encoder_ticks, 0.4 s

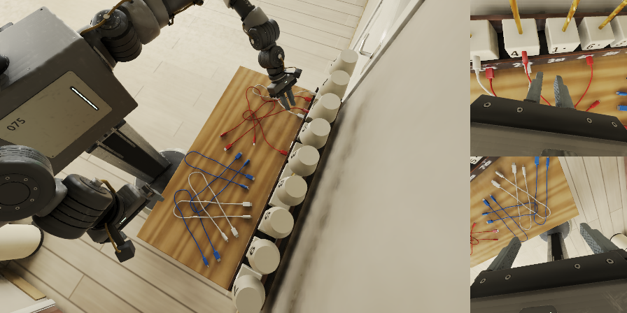R joints 124 6 -101 102 -75 32 -172, 455 -31 1210, 0 0 -100, 0 -100 0, 110. L joints 80 91 -106 101 -24 -6 -90, 479 610 976, 64 -5 -77, -8 -100 0, 22. Torso joints 825. Camera 668 110 1728, -26 23 -94, 74 67 -4
3462,2111,897,3211,1197,2409,86,110,2955,3087,842,3193,1772,1983,1020,22,825

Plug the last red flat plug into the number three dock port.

3462,2111,897,3211,1197,2409,86,110,2936,3105,872,3257,1717,2145,790,28,825
